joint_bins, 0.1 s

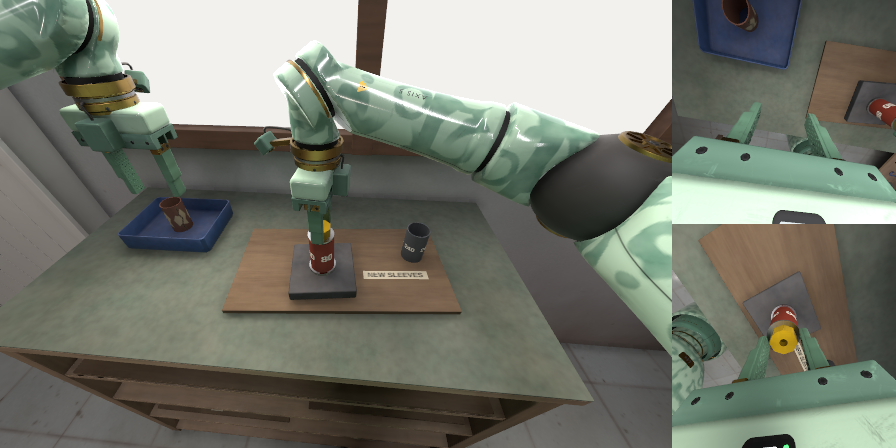R joints 115 -2 -82 71 -127 123 126, 535 66 138, 0 0 -100, 100 -9 0, 43. L joints 126 57 -87 95 155 -139 93, 533 331 204, 0 0 -100, 0 -100 0, 62. Torso joints 175. Base. Head 6 41. Camera 228 9 414, 75 8 -66, 10 -99 0

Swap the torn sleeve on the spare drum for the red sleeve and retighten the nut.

131 128 124 129 135 122 89 99 128 128 128 128 128 128 128 143 128 128 128 128 128 128
